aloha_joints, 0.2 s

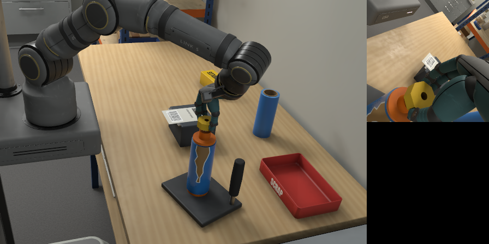R joints 48 42 3 60 21 106 -140, 394 -263 223, 0 0 -100, -10 100 0, 34, tips 13 15 105, 20 62 105, 4 61 105. Torso joints 573. Base. Camera 71 -968 707, 30 79 -54, 95 -30 8
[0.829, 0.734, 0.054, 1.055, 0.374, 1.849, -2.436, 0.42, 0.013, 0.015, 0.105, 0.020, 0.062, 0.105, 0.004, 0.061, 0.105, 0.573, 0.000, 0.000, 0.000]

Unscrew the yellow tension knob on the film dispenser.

[0.814, 0.770, 0.066, 0.999, 0.324, 1.907, -2.507, 0.45, 0.013, 0.013, 0.105, 0.020, 0.064, 0.105, 0.005, 0.062, 0.105, 0.573, 0.000, 0.000, 0.000]
